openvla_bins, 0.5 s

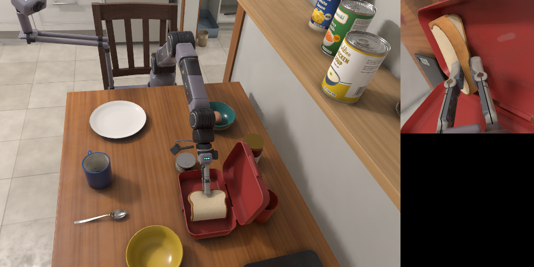R 18 158 845, 6 100 4, -21 -3 98, 9. Camera 779, 11 -69 -72

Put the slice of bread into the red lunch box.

125 134 143 140 127 131 26
